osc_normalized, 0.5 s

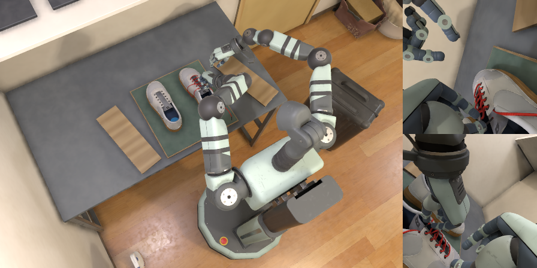R 582 -93 939, 4 30 -95, 26 92 30, 9, tips 13 24 105, 13 54 105, 5 37 63, -8 34 56. L 545 -14 884, 9 38 -92, -99 9 -6, 0, tips 13 -30 104, 13 -49 105, 5 -36 62, -9 -34 55. Base. Camera -35 455 2260, 26 -23 -94, -52 -85 6

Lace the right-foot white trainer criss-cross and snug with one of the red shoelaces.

[0.000, 0.000, 0.000, 0.000, 0.000, 0.000, 0.78, 0.000, 0.000, 0.000, 0.000, 0.000, 0.000, 0.000, 0.000, 0.000, 0.000, 0.000, 0.000, 0.026, 0.028, -0.099, 0.122, -0.009, -0.023, 0.96, -0.001, 0.008, 0.003, 0.000, -0.007, 0.005, -0.001, -0.003, 0.003, -0.001, -0.003, 0.003, 0.000, 0.000, 0.000]
